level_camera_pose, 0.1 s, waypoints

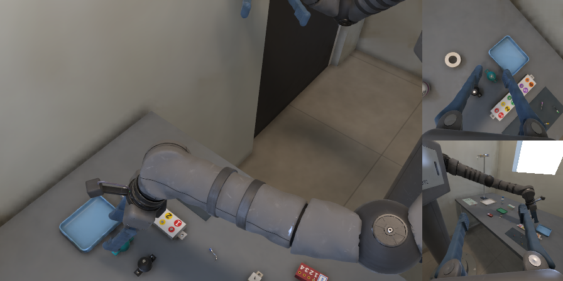R 139 515 785, 11 7 -99, -96 -23 -12, 124. L -198 756 390, -50 87 1, 2 0 100, 50. Camera 831, 0 77 64, 100 1 0
R535629446511507401404477488124 L450689348450587501502500600050

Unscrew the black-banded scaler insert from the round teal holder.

L450693348450587501502500600022
